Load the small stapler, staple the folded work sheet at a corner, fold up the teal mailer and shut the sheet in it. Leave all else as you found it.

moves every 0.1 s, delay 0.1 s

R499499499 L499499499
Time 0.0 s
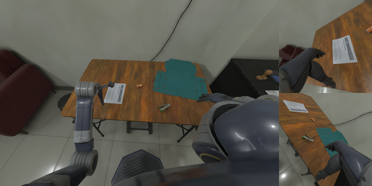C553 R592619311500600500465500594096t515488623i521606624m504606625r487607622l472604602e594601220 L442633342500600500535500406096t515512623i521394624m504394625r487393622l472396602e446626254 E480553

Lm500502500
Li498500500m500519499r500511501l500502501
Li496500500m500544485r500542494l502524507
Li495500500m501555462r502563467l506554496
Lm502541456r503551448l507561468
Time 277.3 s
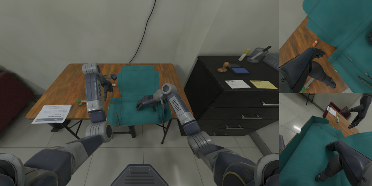C548 R515655348496600496401497512096t515487622i521606624m504607625r487607621l472605602e571621281 L449632366495592462489462408096t515512623i521395624m504394625r487393621l472395602e458610296 E500548

Rm499498501 L500523510490500501500
L500532501495500501500
L501534492
Rm499497502 L503521481
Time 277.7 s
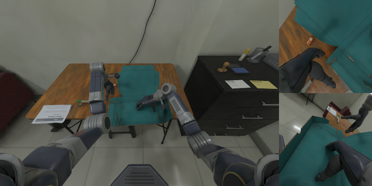C548 R515655348496600496401497512096t515487622i521606624m504607625r487607621l472605602e571621281 L449644366494588453489452413096t515512623i521395624m504394625r487393621l472395602e457610296 E500548

L506504472
Rt497506501 L509490470
L512483473i500502501
L518483478
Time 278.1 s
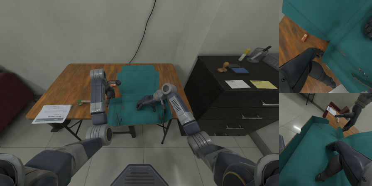C548 R515655348496600496401496512096t515487622i521606624m504607625r487607621l472605602e571621281 L453641355494589454489454412096t515512623i521394623m504394625r487393621l472395602e459617288 E500548

L524486482
Rm499496501 L530490489i501501500
L533496496i501500500
L533502505
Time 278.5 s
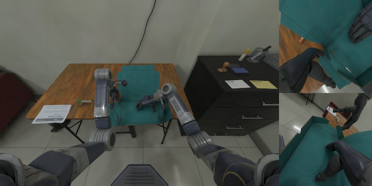C548 R515655348496600496401496512096t515487622i521606624m504607625r487607621l472605602e571621281 L464637349494588454489453412096t515512623i521396624m504394625r487393621l472395602e463618286 E500548

L531507512i501501501
L524511516i500501500
L515511514500500499500
L499501501
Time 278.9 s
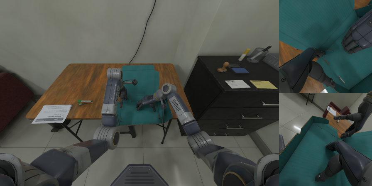C548 R515655348496600496401496512096t515487622i521606624m504607625r487607621l472605602e571621281 L476641355494588453489453413096t515512623i521399626m504394625r487393621l472395602e467615288 E500548

Rm499495502 L484490488i500497499
L476482484i500494498
L475477488
L479479492
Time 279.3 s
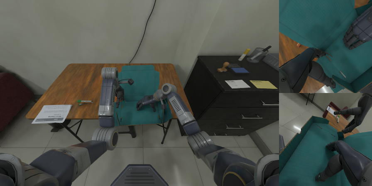C548 R515655348496600496401496512096t515487622i521606624m504607625r487607621l472605602e571621281 L468633350494588454489453412096t515512623i521398625m504394625r487393621l472395602e465617287 E500548

L482480496e506492507
L486484498e521489506
Rm499495501 Le518492503
L499499499
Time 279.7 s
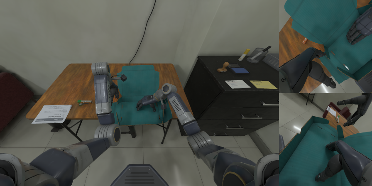C548 R515655348496600496401496512096t515487622i521606624m504607625r487607621l472605602e571621281 L462627348495588453489453412096t515512623i521397625m504394625r487393621l472395602e470614289 E500548

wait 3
Rm499494501
hold
hold
Rm500494502
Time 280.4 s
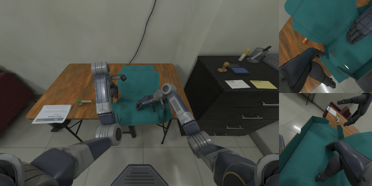C548 R515655348496600496401496512096t515487622i521606624m504607625r487607621l472605602e571621281 L462627348494588453489453412096t515512623i521397625m504394625r487393621l472395602e470614289 E500548

hold
hold
hold
hold
hold
hold
hold
hold
hold
hold
hold
hold
Rm499493501
hold
hold
hold
hold
hold
hold
hold
hold
Rm500493502
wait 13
Rm499492502
hold
hold
Rt498506501
hold
hold
hold
hold
hold
hold
hold
L496501498504497498500
L491502495508495496500
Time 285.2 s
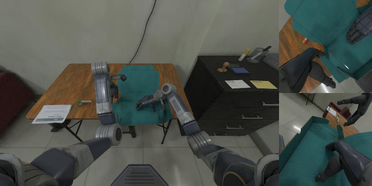C548 R515655348496600496401496512096t515487622i521606624m504607625r487607621l472605602e571621281 L462627348495589454489454412096t515512623i521397625m504394625r487393621l472395602e470615288 E500548

L488503493511493494500
L485503492513491493500
L484503491513491492500
L485504491514491492500
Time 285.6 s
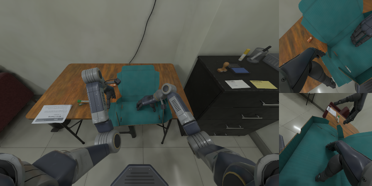C548 R515655348496600496401496512096t515487622i521606624m504607625r487607621l472605602e571621281 L458628346506595468495469405096t515512623i521397625m504394625r487393621l472395602e468620282 E500548

L485504491514491493500
L485504491514491493500
L485504491514491492500
L484505490514490492500
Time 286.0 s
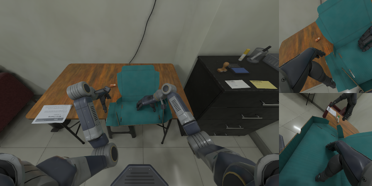C548 R515655348496600496401496512096t515487622i521606624m504607625r487607621l472605602e571621281 L451630343522597495508493401096t515512623i521397625m504394625r487393621l472395602e464629265 E500548

L485505490514490492500
L485505491514491492500
L485505491514491492500
L485505491514491493500
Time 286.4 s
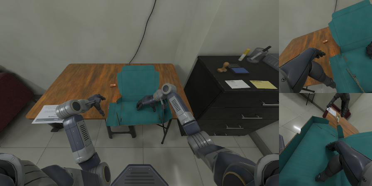C548 R515655348496600496401496512096t515487622i521606624m504607625r487607621l472605602e571621281 L445632340531593516521510403096t515512623i521397625m504394625r487393621l472395602e459633250 E500548

L486505491514491493500
L486506491514490492500
Rm500492501 L486506491514490492500
L486506491515491492500
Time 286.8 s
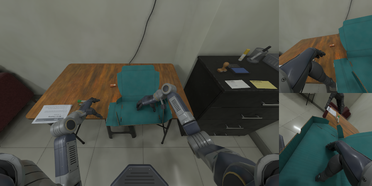C548 R515655348496600496401496512096t515487622i521606624m504606625r487607621l472605602e571621282 L438634336538582543539528412096t515512623i521397625m504394625r487393621l472395602e443630219 E500548

L486508492515491492500
L487512492514491492500
Rm500492502 L490521494511492494500
L494530496508494496500
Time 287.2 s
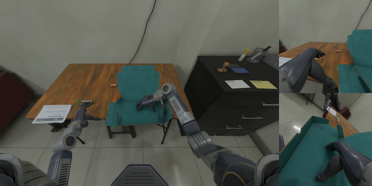C548 R515655348496600496401496512096t515487622i521606624m504606625r487607621l472605602e571621282 L432638333540566564554540426096t515512623i521397625m504394625r487393621l472395602e436622204 E500548

L498535498505497498500
L500536500
L506528501
L513518501
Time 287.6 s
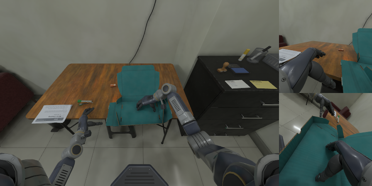C548 R515655348496600496401496512096t515487622i521606624m504606625r487607621l472605602e571621282 L432653333539561569558543430096t515512623i521397625m504394625r487393621l472395602e421617204 E500548

L520508501
L522500501499500501500
L517491502498500504500
L511484502497501507500
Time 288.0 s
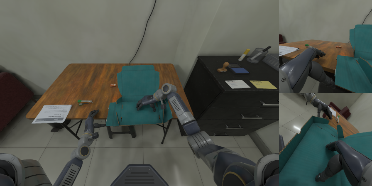C548 R515655348496600496401496512096t515487622i521606624m504606625r487607621l472605602e571621282 L440656333538562569557543430096t514512623i521397625m504394625r487393621l472395602e435622203 E500548

L510479503497502508500e555510503
Rm500493502 L511477504496502510500t505501500e548507507
L511477504495501512500e539505509
L514476504494501513500t508501500e532503511
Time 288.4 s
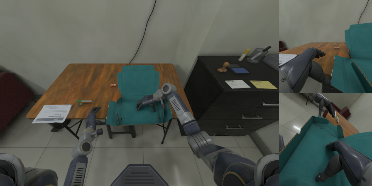C548 R515655348496600496401496512096t515487622i521606624m504606625r487607621l472605602e571621282 L443647334529570565549547427096t510512623i521397625m504394625r487393621l472395602e455625206 E500548

Rm500494501 L517476503493501513500t508501500
L520478503493500514500t508501500
L523480504493500514500t507501500
L526482504493501514500
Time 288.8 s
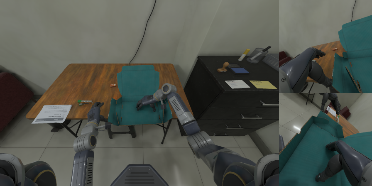C548 R515655348496600496401496512096t515487622i521606624m504606625r487607621l472605602e571621282 L450638335514581557538549421096t515513623i521397625m504394625r487393621l472395602e465626211 E500548

L527484504494500514500
Rm499494502 L527488504495500513500t504500500
L528492503495500511500t504499500
L529495503496500509500
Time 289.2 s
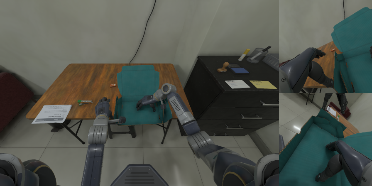C548 R515655348496600496401496512096t515487622i521606624m504606625r487607621l472605602e571621282 L459632336498587550528548417096t517513622i521397625m504394625r487393621l472395602e464628216 E500548

L528496503497500508500t502499500
L518498501498500505500
L507500500t502499500
hold
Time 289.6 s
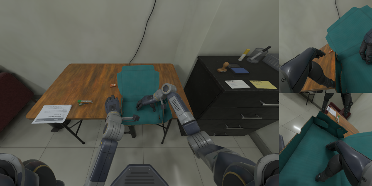C548 R515655348496600496401496512096t515487622i521606624m504606626r487607621l472605602e571621281 L469630337487588546522548415096t517511623i521397625m504394625r487393621l472395602e457632224 E500548

Lt503499500
Rm500494501 Lt504498500
hold
L491501500501500497500t505497501
L478503499503500493500t504499500
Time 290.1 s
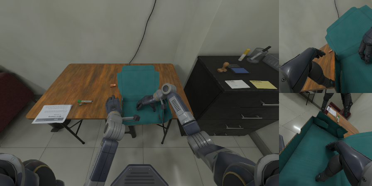C548 R515655348496600496401496512096t515487622i521606624m504606625r487607621l472605602e571621282 L469630337488588546522547415096t516509623i521396625m504394625r487393621l472395602e457632225 E500548

L471506497504500490500
L468506496505499489500t500500499
L469509496505499488500t500501500
L470513497506499487500
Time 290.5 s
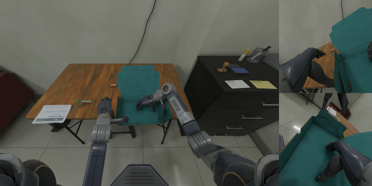C548 R515655348496600496401496512096t515487622i521606624m504606625r487607621l472605602e571621282 L457633336502586551530548418096t519507623i521396625m504394625r487393621l472395602e465627214 E500548

L474513497506499488500t500501500
L478511497505499490500t498501501
L486507498503499494500t497503500
L494503500t497503500
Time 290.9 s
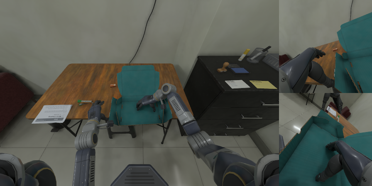C548 R515655348496600496401496512096t515487622i521606624m504606625r487607621l472605602e571621282 L447638335515580558539549422096t518510623i521396625m504394625r487393621l472395602e463626210 E500548

L499501500
hold
hold
hold
Rm499495501 L498485500t500488502i500506501m500506500r500508500l500505503
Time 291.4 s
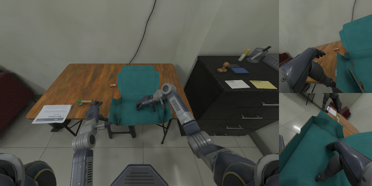C548 R515655348496600496401496512096t515487622i521606624m504606625r487607621l472605602e571621282 L446638335515580558539549422096t515512623i521396625m504394625r487393621l472395602e463626210 E500548

L495469500t500483502i500512501m500512500r500513500l500509505
L493460500500501500500i500510500m500512500r500513500l500509504
L493460501499503500500t499490500i500506499m500512500r500513500l500510504
L497471504499508502500t499491499i500506499m500512500r500513500l500508503
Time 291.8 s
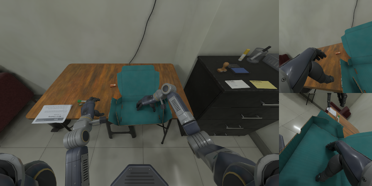C548 R515655348496600496401496512096t515487622i521606624m504606625r487607621l472605602e571621282 L443622335516580558538549421072t515495625i521409626m504407625r487408621l472406607e460629217 E500548

L500484506500514504500t500490500i500510500m500512500r500513500l500512502
L503493508500517505500t500489500i500510500m500512500r500512500l501515501
L505499508500518506500t500489500i500511500m500512500r500512500
L505502508500518506500t500491500i500511500m500512500r500505500l500510500
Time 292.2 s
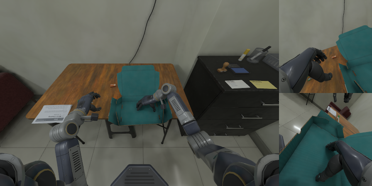C548 R515655348496600496401496512096t515487622i521606624m504606625r487607621l472605602e571621282 L445618337524582552514551415046t515483625i521420626m504423625r487425621l473423609e456633228 E500548

Rm500495502 L505503508500518505500t500497500i500511500m500505500r500505500l500504500
L505503508499518505500t500497500i500506500m500504500r500503500l500504500
L505503508499518506500t500499500m500501500
L506503509500518506500t500494499i500503499m500503499
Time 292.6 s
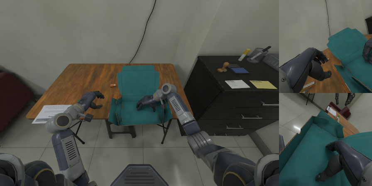C548 R515655348496600496401496512096t515488622i521606624m504606625r487607621l472605602e571621282 L447619340530584545489550414033t515478625i521430626m504430626r487429621l473428609e453634237 E500548

L506503508500518505500t500498500i500501500m500501500
L505503508499518505500
L505503508499517505500
L506503508500517506500
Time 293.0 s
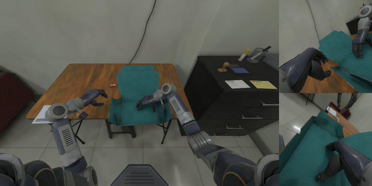C548 R515655348496600496401496512096t515487622i521606624m504606625r487607621l472605602e571621281 L450621344534587535459547422030t515476625i521431626m504431625r487430621l473428609e446633252 E500548

L506503508500518506500
L506503508499518505500
L507502508499518505500e484492524
L507502509500518506500
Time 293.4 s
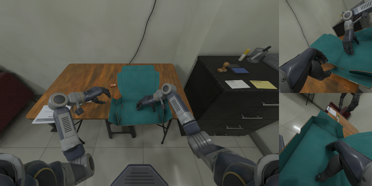C548 R515655348496600496401496512096t515487622i521606624m504606625r487607621l472605602e571621281 L453622347535590525435542437030t515476625i521431626m504431625r487430621l473428609e440630263 E500548

L506503509500517506500
L506503508499517505500
Rm499495501 L506503508499518505500
L507503508500518505500
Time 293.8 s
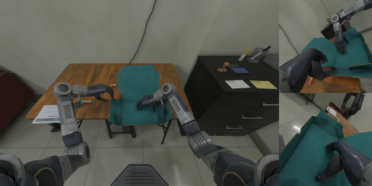C548 R515655348496600496401496512096t515487622i521606624m504606625r487607621l472605602e571621281 L455623350533593514417536457030t515476625i521431626m504431625r487430621l473428609e434625274 E500548

L507503508500518506500
L507502508500518506500
L507502508500517505500
L507503508500517505500
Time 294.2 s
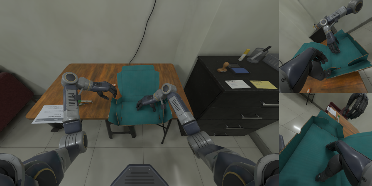C548 R515655348496600496401496512096t515487622i521606624m504606625r487607621l472605602e571621281 L458625354527596506406528482030t515476625i521431626m504431625r487430621l473428609e431618284 E500548

L507503508499518506500
L507503508499517506500
L507502507500516505500
L505502506500514504500
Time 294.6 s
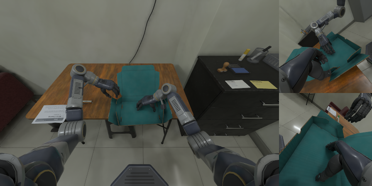C548 R515655348496600496401496512096t515487622i521606624m504606625r487607621l472605602e571621281 L460626356521598499402521505030t515476625i521431626m504431625r487430621l473428609e430611292 E500548

L504502505500510503500
L502501502500505502500
hold
hold
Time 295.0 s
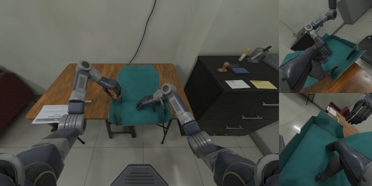C548 R515655348496600496401496512096t515487622i521606624m504606625r487607621l472605602e571621281 L461627358517599497403517517030t515476625i521431626m504431625r487430621l473428609e431605297 E500548

hold
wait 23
L501510500500501499500
L502520500500502498500
L502521499500502499500
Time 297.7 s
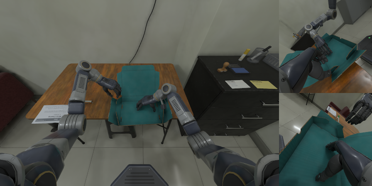C548 R515655348496600496401496512096t515487622i521606624m504606625r487607621l472605602e571621281 L462630358518598497403518518030t515476625i521431626m504431625r487430621l473428609e431606296 E500548

L502518499
L503516499500501500500
Rm500495502 L503515499
L503514500
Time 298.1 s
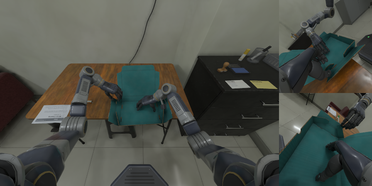C548 R515655348496600496401496512096t515487622i521606624m504606625r487607621l472605602e571621281 L463638357518598496404519520030t515476625i521431626m504431625r487430621l473428609e432608295 E500548

L503513500
L502508500
L500503500
hold
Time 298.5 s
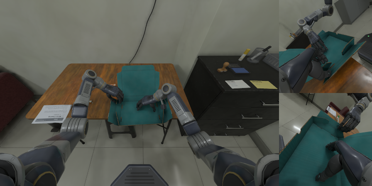C548 R515655348496600496401496512096t515487622i521606624m504606626r487607621l472605602e571621281 L464642357518598496404519520030t515476625i521431626m504431625r487430621l473428609e433609295 E500548

hold
Lt500498500i500503500m500501500
Lt500494500i500507500m500505500r500505500l500505500
hold
